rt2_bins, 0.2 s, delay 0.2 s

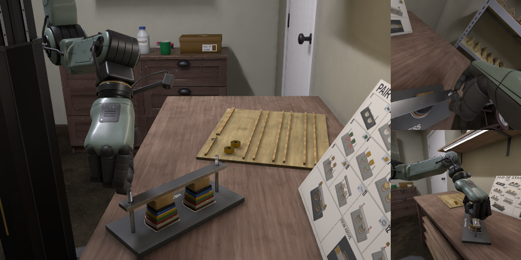R 436 -372 110, 0 0 -100, 25 -97 0, 1, tips 22 40 129, 24 68 131, 8 52 86, -13 48 77. Base. Camera 737 -925 452, -27 90 -35, 96 28 -2

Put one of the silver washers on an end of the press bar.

0 128 128 127 128 128 128 255 128 128 128 128 128 128 128 128 128 128 128 128 128 128 128
